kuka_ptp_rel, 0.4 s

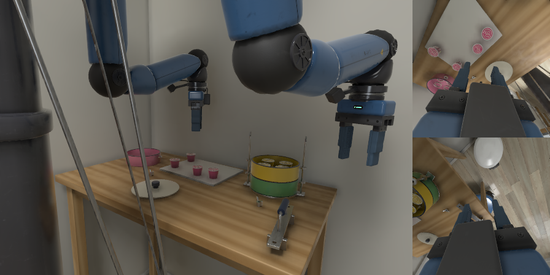R joints -6 12 92 0 -104 6, 509 -170 182, 0 0 -100, 0 -100 0, 50. L joints 18 -8 117 1 -109 -52, 366 306 192, 0 -1 -100, -57 -82 1, 50. Torso joints 845. Base. Camera -47 -449 317, 51 84 -19, 86 -51 2

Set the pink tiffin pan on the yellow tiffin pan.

L: PTP_REL {A1 18.01, A2 -2.06, A3 -1.45, A4 -0.14, A5 3.73, A6 -23.73}
